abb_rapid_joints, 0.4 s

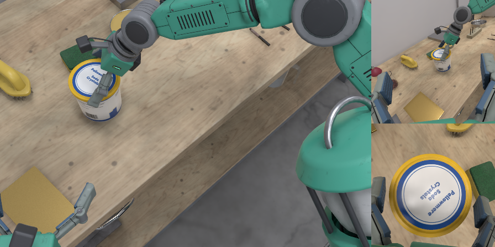R joints 123 -2 30 67 -8 -29 151, 698 -2 1008, 40 44 -81, 74 -67 0, 116. L joints 161 77 39 139 64 19 49, 452 237 1214, 73 -66 -17, -67 -75 0, 116. Torso joints 287. Camera 140 257 1810, 36 -35 -86, -69 -72 1
T_ROB_R: MoveAbsJ [123.2,-2.5,30.4,66.7,-8.2,-28.6,151.3], vmax, fine, tool0;
T_ROB_R: g_MoveTo 116.0;
T_ROB_L: MoveAbsJ [160.7,76.7,38.9,139.0,64.1,19.0,49.3], vmax, fine, tool0;
T_ROB_L: g_MoveTo 116.0;
Set_torso [287.1];

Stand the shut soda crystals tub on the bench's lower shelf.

T_ROB_R: MoveAbsJ [124.3,0.6,31.6,72.4,-8.3,-22.7,149.6], vmax, fine, tool0;
T_ROB_L: MoveAbsJ [160.6,76.6,39.0,139.1,63.9,19.2,49.7], vmax, fine, tool0;
